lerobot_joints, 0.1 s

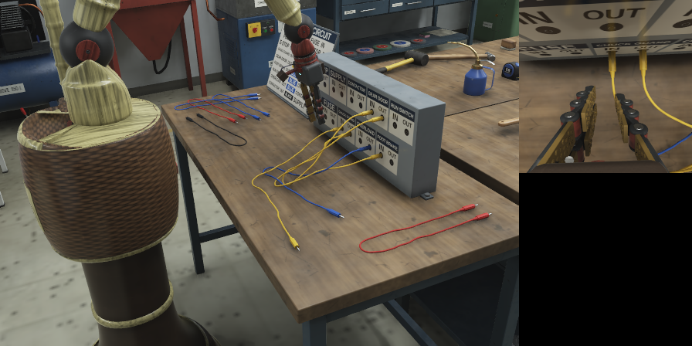R joints 4 25 30 92 2 21 -5, 654 -37 118, 20 0 -98, -2 -100 0, 26. Torso joints 353. Base. Camera -34 -1325 716, 31 82 -47, 92 -38 -7
{"j1.pos": 3.8, "j2.pos": 25.4, "j3.pos": 30.2, "j4.pos": 91.7, "j5.pos": 2.2, "j6.pos": 20.7, "j7.pos": -4.6, "grip.pos": 20, "t1.pos": 353.1, "forward.pos": 0.0, "left.pos": 0.0, "turn_left.pos": 0.0}

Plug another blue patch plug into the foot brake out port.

{"j1.pos": -1.9, "j2.pos": 24.7, "j3.pos": 30.6, "j4.pos": 92.6, "j5.pos": -1.8, "j6.pos": 20.8, "j7.pos": 6.2, "grip.pos": 20, "t1.pos": 353.0, "forward.pos": 0.2, "left.pos": 0.0, "turn_left.pos": 0.0}
